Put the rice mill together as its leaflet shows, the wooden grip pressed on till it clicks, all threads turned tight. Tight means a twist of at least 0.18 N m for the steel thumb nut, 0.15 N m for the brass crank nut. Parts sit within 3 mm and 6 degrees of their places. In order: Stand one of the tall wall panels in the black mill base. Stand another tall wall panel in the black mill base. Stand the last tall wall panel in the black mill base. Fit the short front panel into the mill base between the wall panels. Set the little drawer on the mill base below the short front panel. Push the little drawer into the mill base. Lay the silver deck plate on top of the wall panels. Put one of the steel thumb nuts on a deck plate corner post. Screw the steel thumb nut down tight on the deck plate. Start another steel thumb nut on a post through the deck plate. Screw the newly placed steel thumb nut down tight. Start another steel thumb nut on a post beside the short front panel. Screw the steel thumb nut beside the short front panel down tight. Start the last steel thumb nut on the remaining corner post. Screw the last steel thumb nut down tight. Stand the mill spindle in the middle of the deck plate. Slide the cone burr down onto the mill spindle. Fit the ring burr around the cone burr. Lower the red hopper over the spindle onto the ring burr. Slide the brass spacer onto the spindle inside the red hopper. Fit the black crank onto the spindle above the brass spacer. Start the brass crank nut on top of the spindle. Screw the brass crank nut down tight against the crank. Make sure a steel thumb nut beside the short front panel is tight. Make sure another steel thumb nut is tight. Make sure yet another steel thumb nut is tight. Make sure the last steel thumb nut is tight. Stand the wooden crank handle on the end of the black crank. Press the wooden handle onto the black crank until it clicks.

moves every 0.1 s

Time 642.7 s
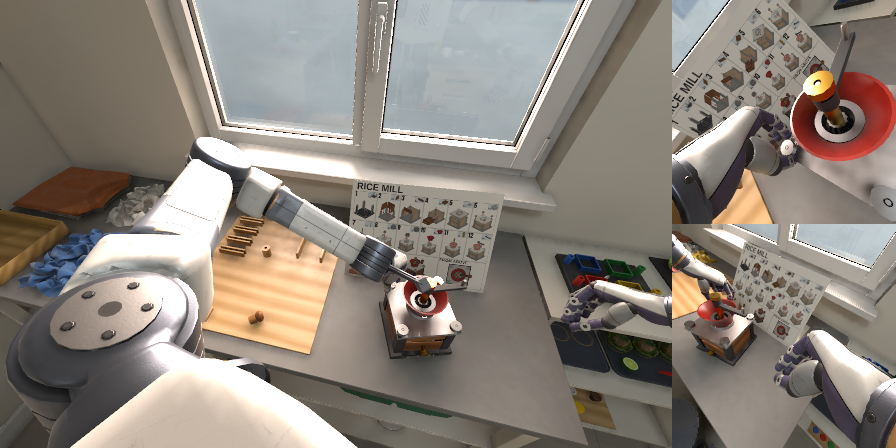C544 R618633317457590493484500599002t515538624i521555626m504555626r487556622l473558609e612598224 L537656356500600500443500418030t516471625i524429625m504422625r490460566l478461559e450569352

L500500501t499508498i500503500m502504500
Lt500503499m502507500
Lt500499500m501508500
hold
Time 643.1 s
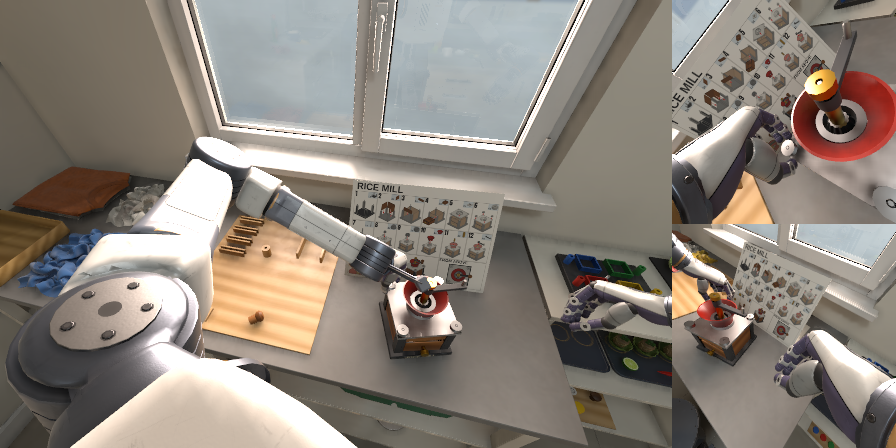C544 R618633317457590493484500599002t515538624i521555626m504555626r487556622l473558609e612598224 L537656357500600500443500418032t515477624i524432625m506429625r490460566l478461559e450569352

Li499500500
Lt500499500
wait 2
L501498499500495500500
L502493498500487500500
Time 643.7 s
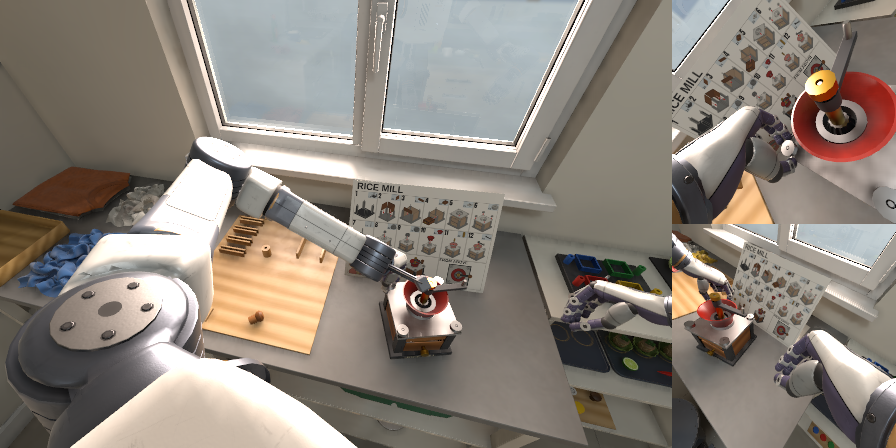C544 R618633317457590493484500599002t515538624i521555626m504555626r487556622l473558609e612598224 L537656357500600500445500417029t515475624i523432625m506432625r490460566l478461559e451569352

L503490497500482500500
L502489497500481500500
L502492497500486500500
hold
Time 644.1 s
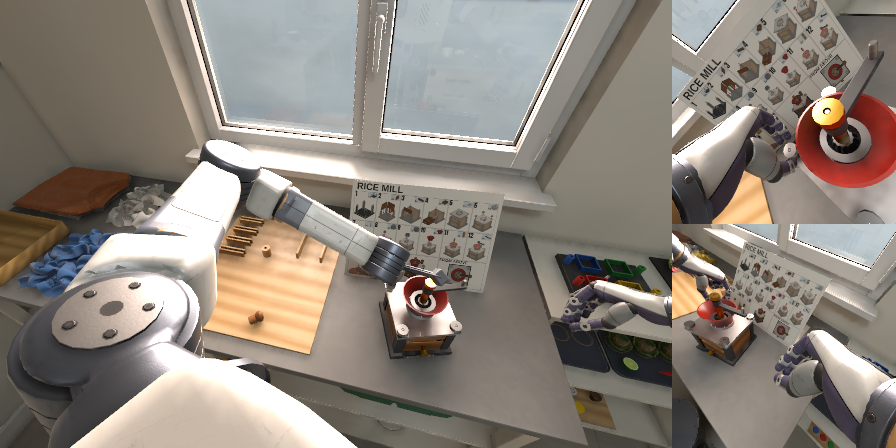C544 R618633317457590493484500599002t515538624i521555626m504555626r487556622l473558609e612598224 L538653356500600500463500407029t515475624i523432625m506432625r490460566l478461559e454571352

L500499500
hold
hold
hold
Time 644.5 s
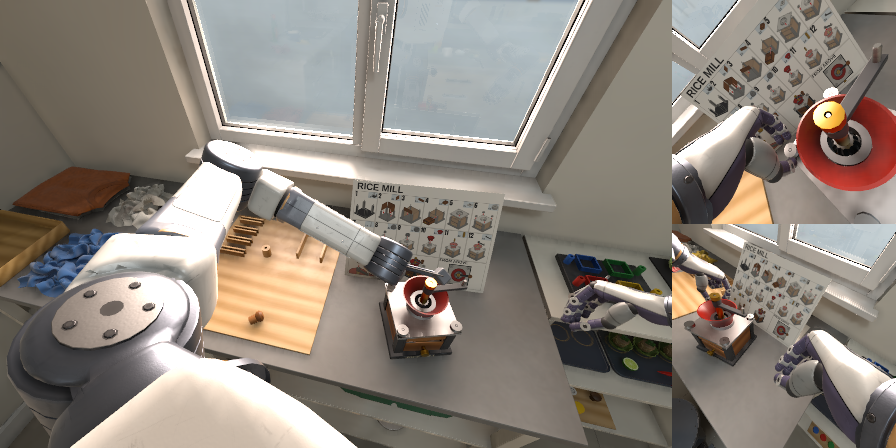C544 R618633317457590493484500599002t515538624i521555626m504555626r487556622l473558609e612598224 L538652355500600500466500406029t515475624i523432625m506432625r490460566l478461559e455571352

hold
hold
L501500500
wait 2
L500500500500499500500t500496500i500505500m500504500e503497501
L500501500500498500500
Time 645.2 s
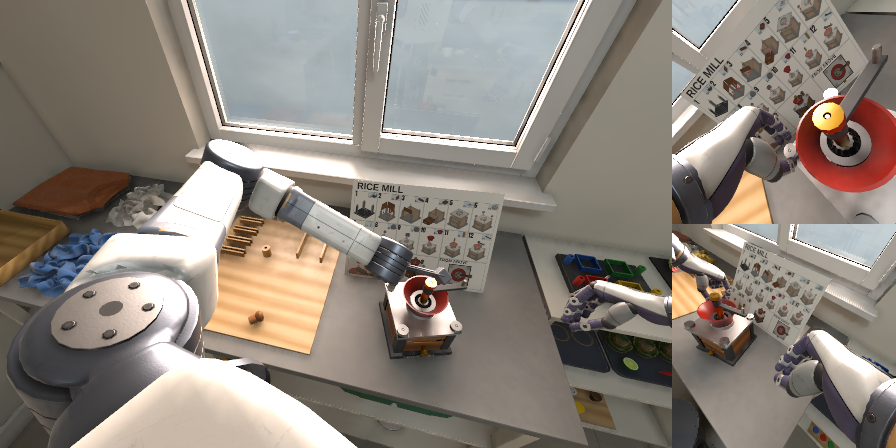C544 R618632317457590493484500599002t515538624i521555626m504555626r487556622l473558609e612598224 L538652355500600500467500406025t515474624i523434625m506434625r490460566l478461559e455571352

L500501500500498500500i500505500m500504500
Lt500497500i500505500m500504500
Lt500497500i500505500m500504500
Lt500497500i500505500m500504500
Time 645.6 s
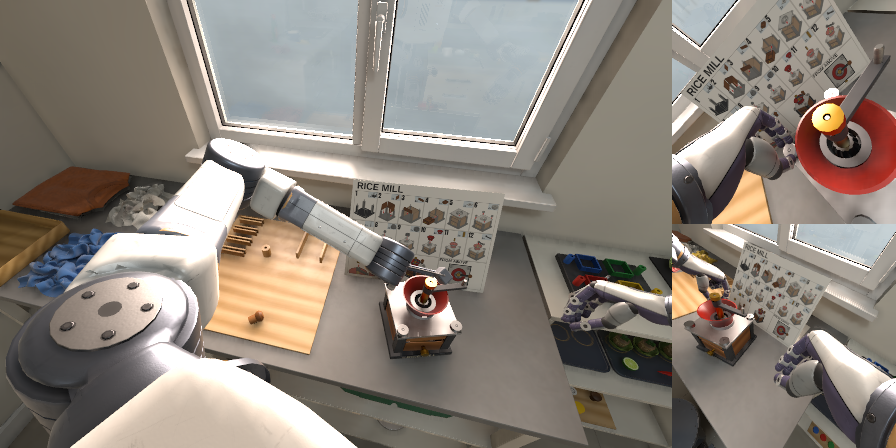C544 R618632317457590493484500599002t515538624i521555626m504555626r487556622l473558609e612598224 L538652355500600500468500405016t515470624i523440625m506438625r490460566l478461559e456570353

Lt500497500i500505500m500504500
Lt500497500i500505500m500504500
Lt500496500i500505500m500504500
Li500506500m500504501
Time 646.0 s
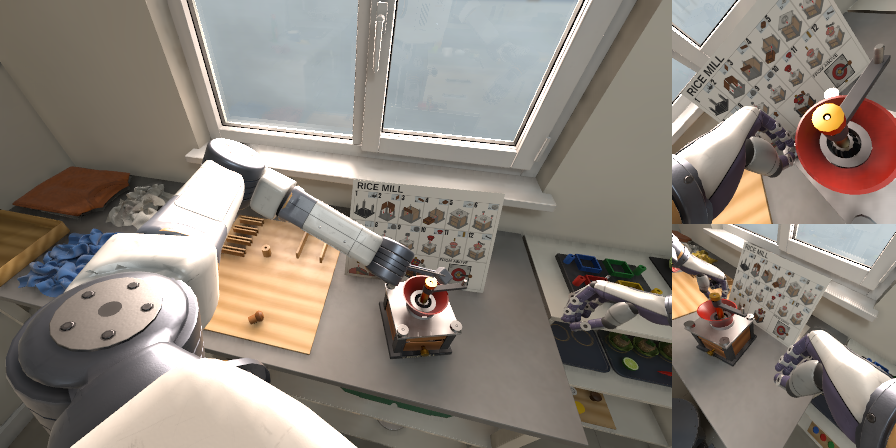C544 R618632317457590493484500599002t515538624i521555626m504555626r487556622l473558609e612598224 L538652355500600500468500405007t515467624i523446626m506443625r490460566l478461559e456570353

Lt500496500m500504500
Lt500496500m500505500
Lt500496500
L500501501t500496500m500503500
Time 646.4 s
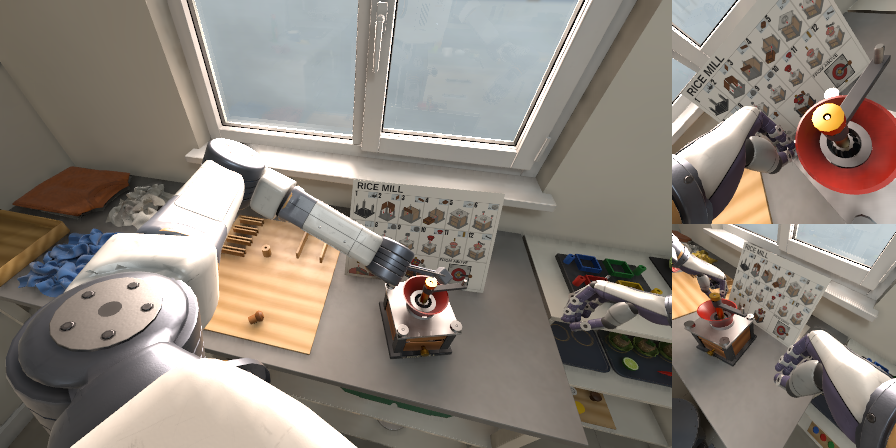C544 R618632317457590493484500599002t515538624i521555626m504555626r487556622l473558609e612598224 L538652355500600500468500405000t515462624i524450626m506449625r490460566l478461559e456570353

L500502502t500496500
L500505502t500496500
L500506501t500495498i499503498m500503498
L500507500t502481492i497510496m499509495r500500498l500500498
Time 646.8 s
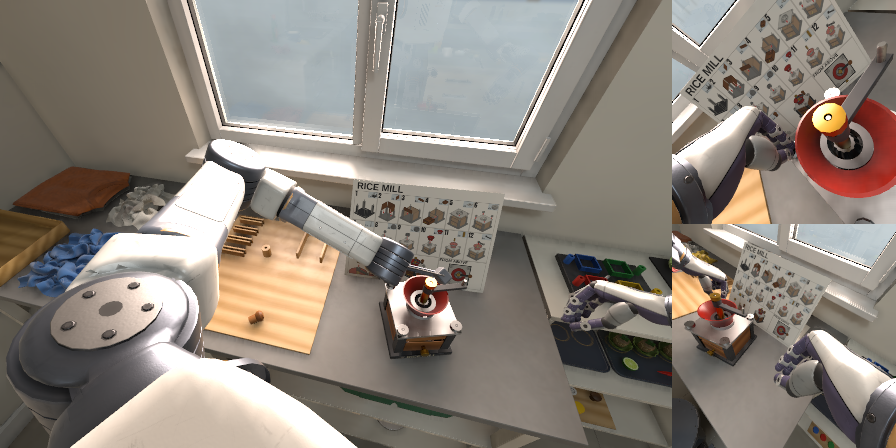C544 R618632317457590493484500599002t515538624i521555626m504555626r487556622l473558609e612598224 L538653356500600500468500405000t515459624i523451625m506450625r490460566l478461559e456571353

L499510500t505465481i495517491m498517490r500500497
L499511501t507457472i494521488m498520486r500500497l501500497
Lr500500497
Lm498517488r500500497l501499498
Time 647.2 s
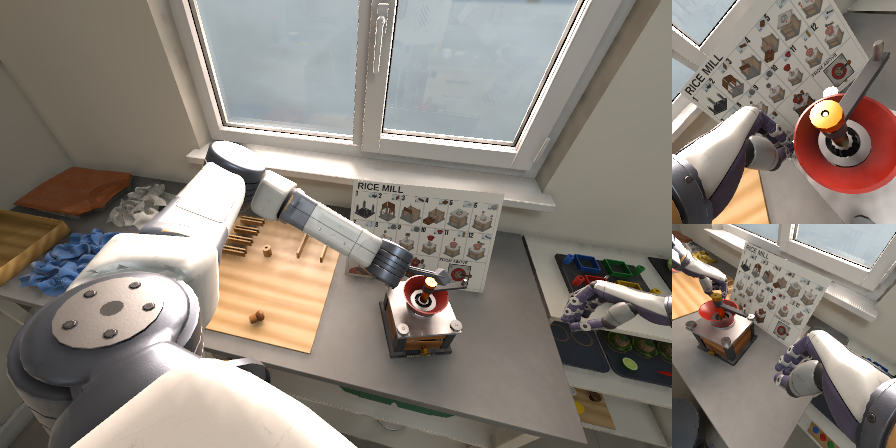C544 R619632317457590493484500599002t515538624i521555626m504555626r487556622l473558609e612598225 L539653356501600500468501405000t514455623i523454624m506454623r490460562l479461556e457571354

Lr500500497l501499498
Lr500500497l500500498
L499509502t507462475i494517490l500500498
L499505502t505473485i497509495m499508494r500500501l501500500
L499501502t502499498i500492500m500490500r500500503l500500502
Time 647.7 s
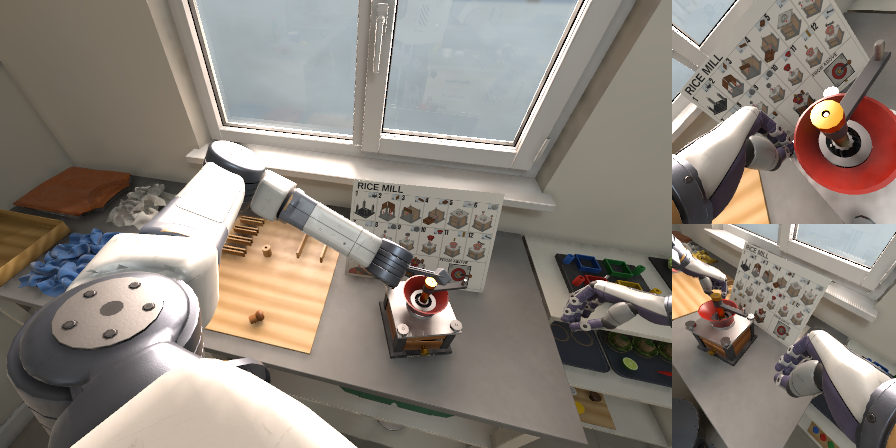C544 R619632317457590493484500599002t515538624i521555626m504555626r487556622l473558609e612598224 L538653356501600500468500405000t515455622i524453624m506453623r490460560l479460554e456571353

L500497502500503501500t500519502i501479502m501483501r500501504l500501506
L500494502500506501500t500522502i501482501m500482502r500501503
L500493500500510500500t500519503i500485501m500485503r500500502
L498495499500513500500r500500502
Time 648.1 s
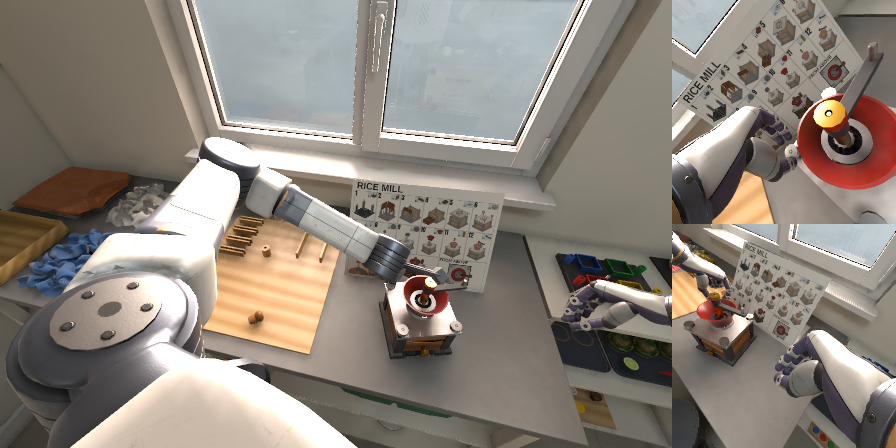C544 R618632317457590493484500599002t515538624i521555626m504555626r487556622l473558609e612598223 L538651356500600500460500409028t515475625i524432625m507432625r491461564l479461559e454570352

L498498499500514500500t500502500
L499500500500512500500m500499500r500500502
Lr500499501
L500501501
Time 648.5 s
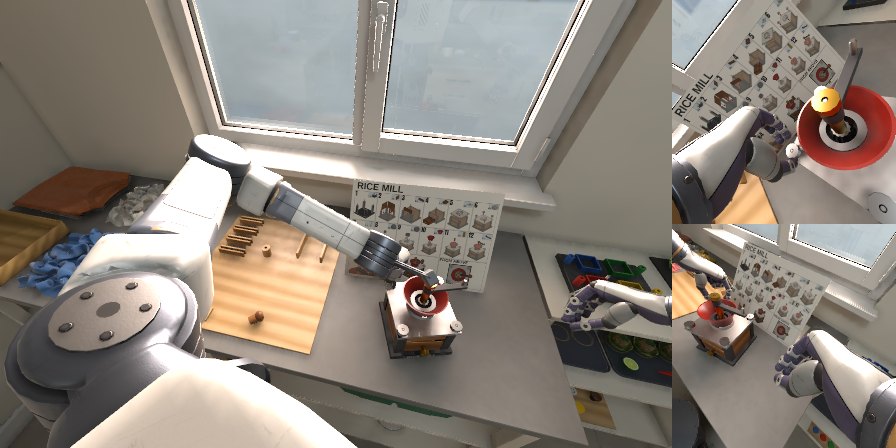C544 R618632317457590493484500599002t515538624i521555626m504555626r487556622l473558609e612598223 L537651356500600500448500415031t515476624i524430625m506430626r491460566l479461559e450568352

hold
hold
hold
hold
hold
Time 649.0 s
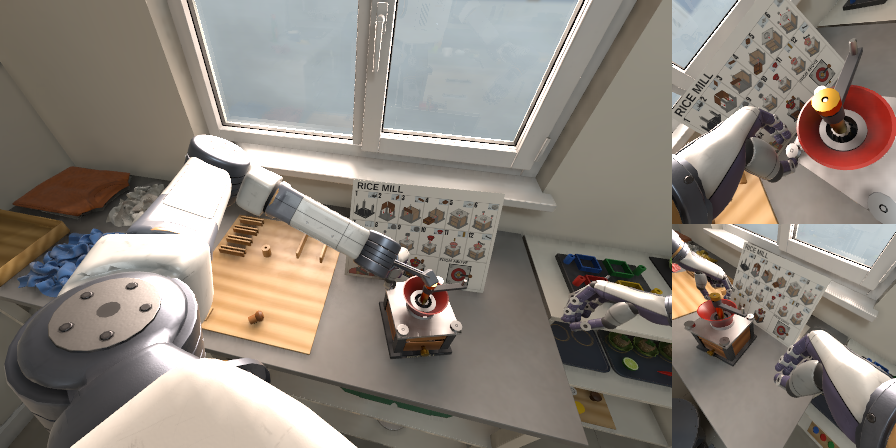C544 R618632317457590493484500599002t515538624i521555626m504555626r487556622l473558609e612598224 L537651356500600500448500415031t515476624i524430625m506430626r491460566l479461559e450568352

L500505500e503500500
L500509500e504502500
L500512500e504503500
L499512500
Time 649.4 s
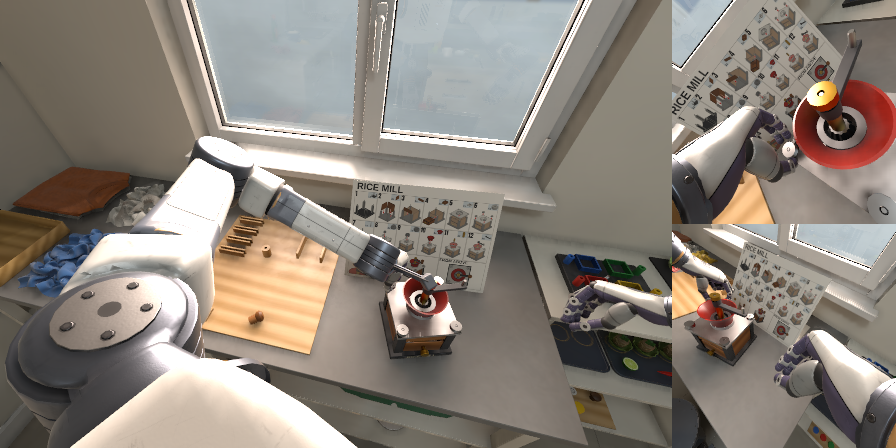C544 R618633317457590493484500599002t515538624i521555626m504555626r487556622l473558609e612598224 L537655356500600500448500415031t515476624i524430625m506430626r491460566l479461559e451569352

L500508500
L500504500500501500500
hold
hold
hold
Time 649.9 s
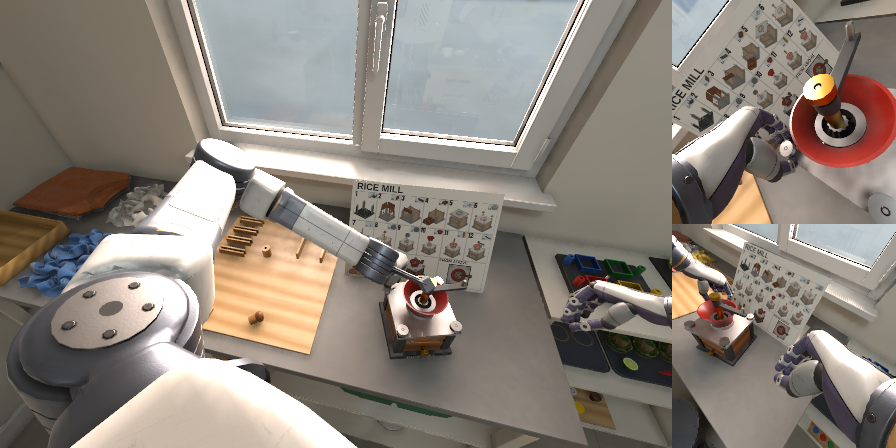C544 R618633317457590493484500599002t515538624i521555626m504555626r487556622l473558609e612598224 L537657356500600500447500415031t515476624i524430625m506430626r491460566l479461559e452570352

Lt500495500i500505500m500506500
hold
L499500500i500505500m500506500
Lt500496500i500505500m500504500
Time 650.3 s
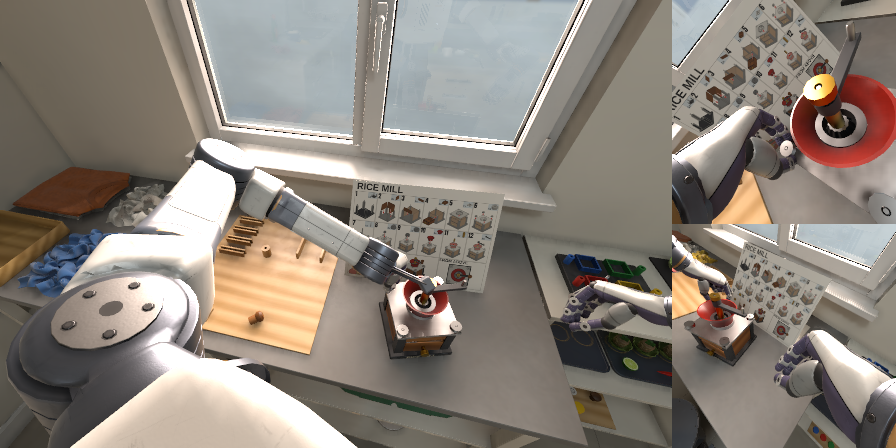C544 R618633317457590493484500599002t515538624i521555626m504555626r487556622l473558609e612598224 L537656356500600500447500415021t516471624i524435626m506436626r491460566l479461559e452570352

Lt500496500m500501499
L500500500t500492498i499505499m500505498
Lt502476491i498512496m499513494r499499498l500500498
Lt504464482i497519492m499520490r500500497
Lt503468485i497517493m499517492r500500497l501500497
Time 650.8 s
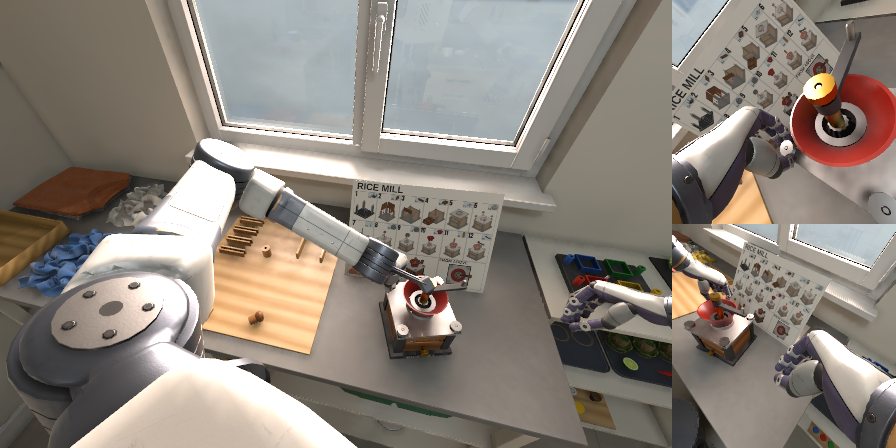C544 R618633317457590493484500599002t515538624i521555626m504555626r487556622l473558609e612598224 L537657356500600500447500415016t516468624i524437625m506438625r490460564l479461558e451570352

Lt503470487i497517494m499517493r500500497
Lm499516493r500500497l501499498
Lt502472489i497515495m500514494r500500497l500500498
Lt503470487i497516494m500515493r500500497l500500498
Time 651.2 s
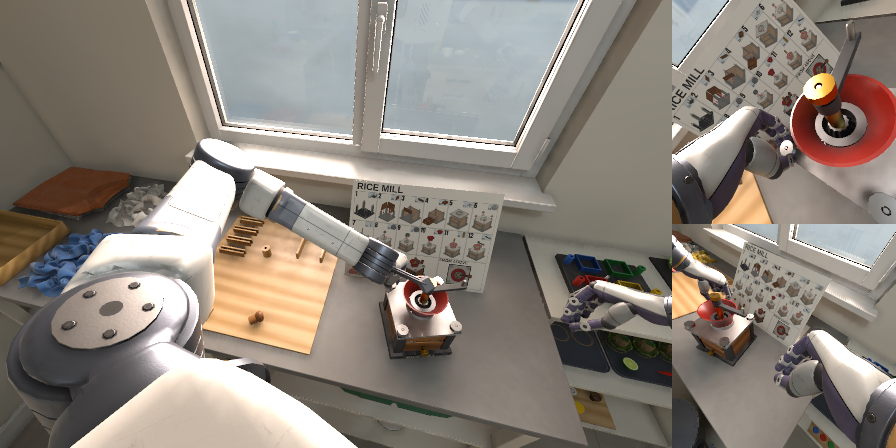C544 R618633317457590493484500599002t515538624i521555626m504555626r487556622l473558609e612598224 L537657356500600500447500415016t516469624i524438625m506438625r490460560l479460555e451570352

Lt505458477i496522490m499521489l500500498
Lt505457476i496524490m498522488r500499498l500499498
Lt506456475i495525489m500522488l500499498
L500499500m501521489r499499498
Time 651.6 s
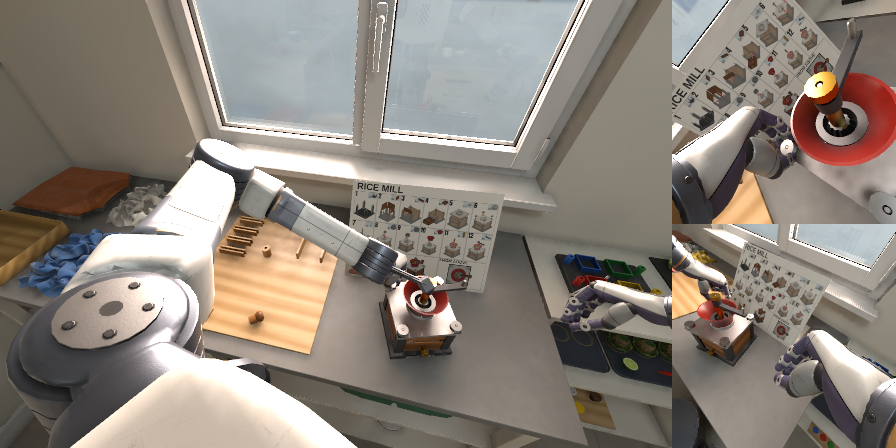C544 R618633317457590493484500599002t515538624i521555626m504555626r487556622l473558609e612598224 L537657356500600500448500415012t517468624i529440625m506441624r491459558l479460553e451570352

hold
Lt504456475m499521489r499499499l500499499
hold
hold
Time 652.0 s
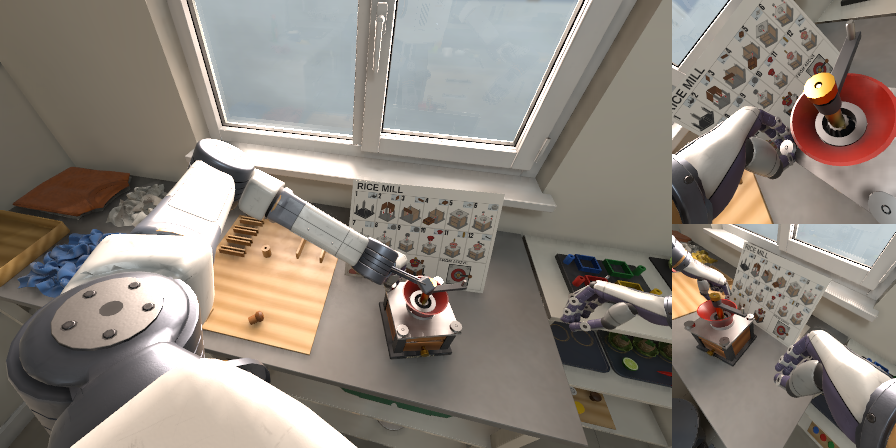C544 R618633317457590493484500599002t515538624i521555626m504555626r487556622l473558609e612598224 L537657356500600500447500415013t516468624i526438625m505440625r490458556l478459551e451570352

L500500500500515500500r500498499
L501500501500528500500
L500499501500526500500
Li494526488m500519490
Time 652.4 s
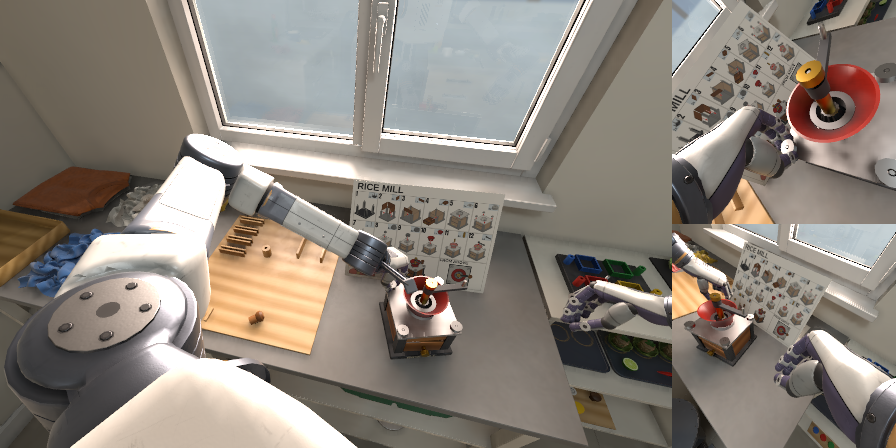C544 R619633317457590493484500599002t515538624i521555626m504555626r487556622l473558609e612598223 L537657356500600500427500432012t521467624i525437626m505443624r490457556l478458551e448568352

hold
Lt498457475i494528487m500517490
hold
Lt497476491i496514495m500509496
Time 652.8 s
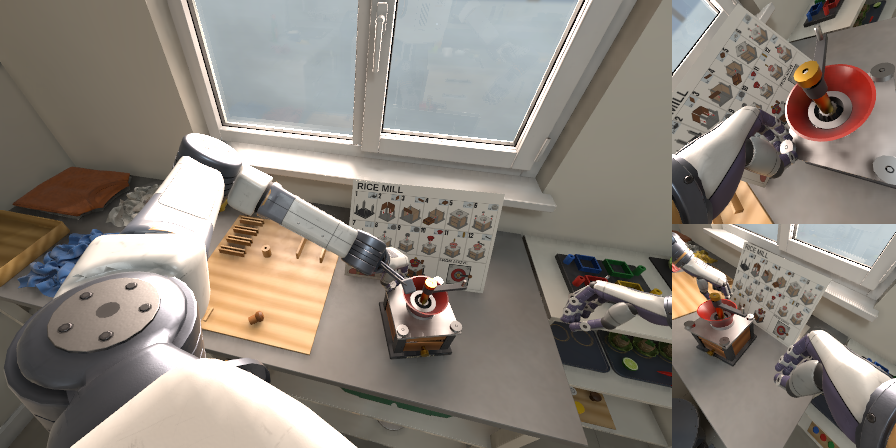C544 R618633317457590493484500599002t515538624i521555626m504555626r487556622l473558609e612598224 L537657356500600500426500432012t520467624i523437626m502443624r490457556l478458551e447568352

Lt502501500i501501500m504500500
Lt503503500i502498500m504498500
Lt501504500i502496500m501496500
L502500498t498509500i501491499m501488500r500501502l500501501
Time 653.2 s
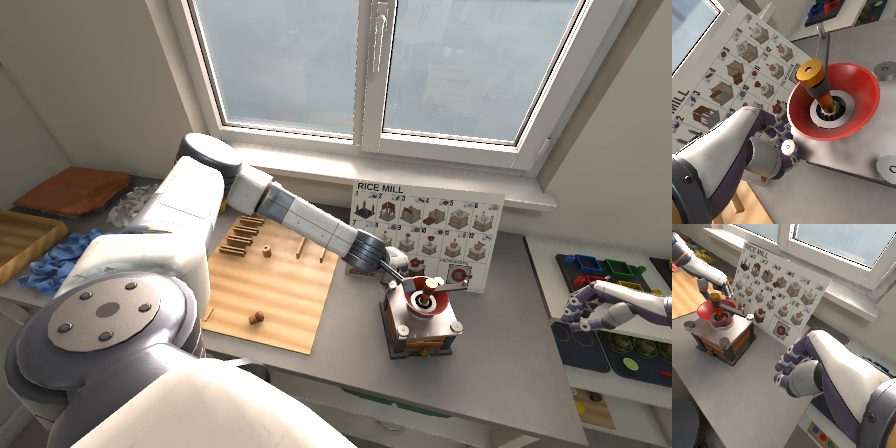C544 R619633317457590493484500599002t515538624i521555626m504555626r487556622l473558609e612598223 L537656356500600501426500432018t523471624i526434626m506441625r490457556l478458551e447567351

Lt494509500i499491499m501485500r500504504l500501504
Lt494506500i498496500m501487500r500501505l500501503
Lt495501500i498501500m500496500r500501503l501501505
Lm500501500r500499504
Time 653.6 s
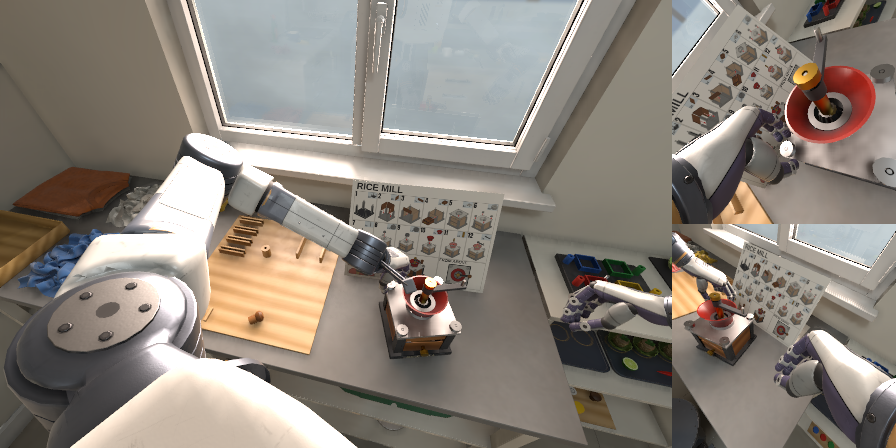C544 R618633317457590493484500599002t515538624i521555626m504555626r487556622l473558609e612598224 L537656356500600501426500432037t516479624i524427625m506426625r490459561l478460555e447568352

Lm500503500l500500503
Lr500499503l500500502
Lr500500502
L501497499500497500500
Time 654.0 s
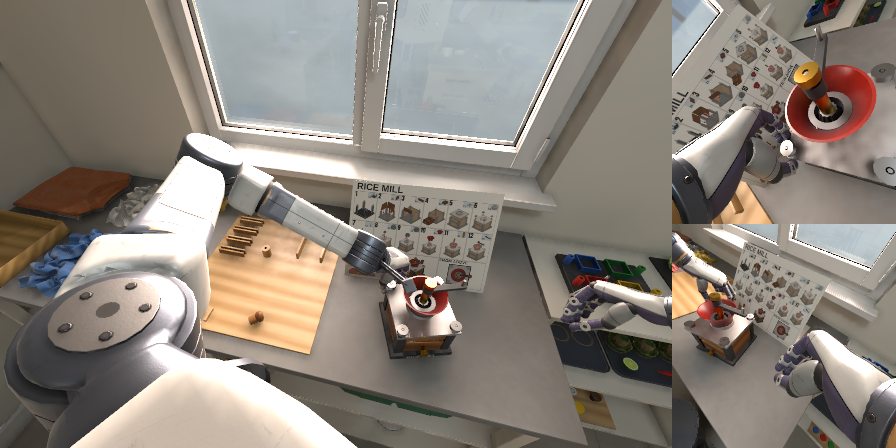C544 R618633317457590493484500599002t515538624i521555626m504555626r487556622l473558609e612598224 L537656356500600500426500432034t515478624i524429625m506428625r490458564l478460559e447568352

L501493499500492500500r500501501l501500501
L502489499500487500500r500501501e506497502
L501487500500485500500l501501501e507497502
L501488500500487500500e506496502
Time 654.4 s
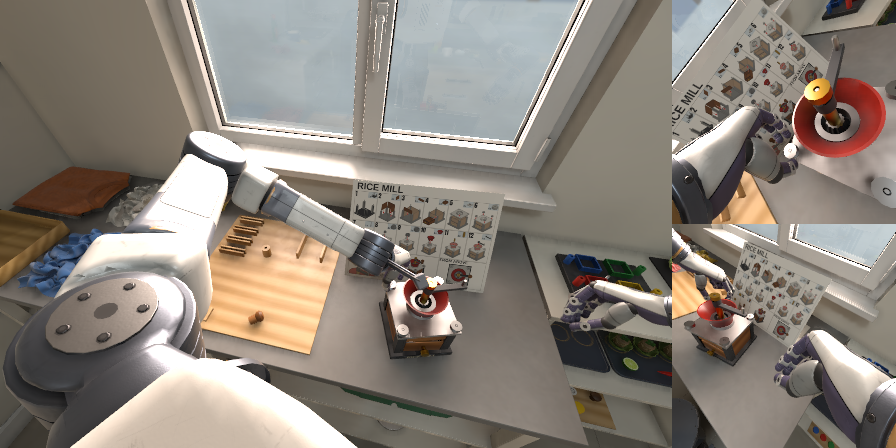C544 R618633317457590493484500599002t515538624i521555626m504555626r487556622l473558609e612598224 L538652356500600500439500421034t515478624i524429625m506429625r490460566l479461560e449567352

hold
hold
hold
hold
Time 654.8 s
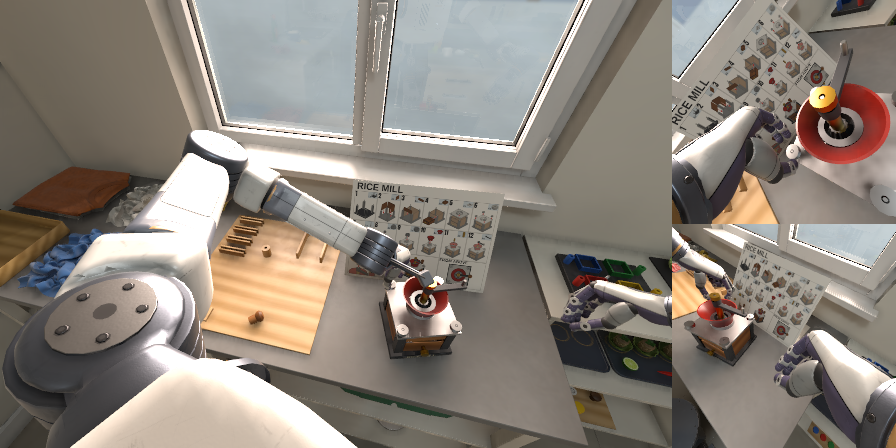C544 R618633317457590493484500599002t515538624i521555626m504555626r487556622l473558609e612598224 L538651356500600500442500419034t515478624i524429625m506429625r490460566l479461560e449566352

hold
L500503500500495500500
L499506500500490500500
L499510500500485500500
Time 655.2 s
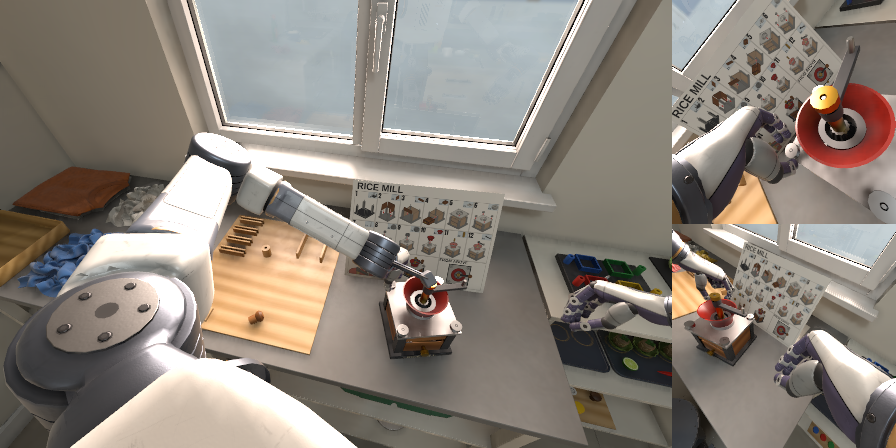C544 R618633317457590493484500599002t515538624i521555626m504555626r487556622l473558609e612598224 L537653356500600500448500414034t515478624i524429625m506429625r490460566l479461560e451568352

L499511501500483500500
L499510501500484500500
L500507500500488500500
L500504500500493500500
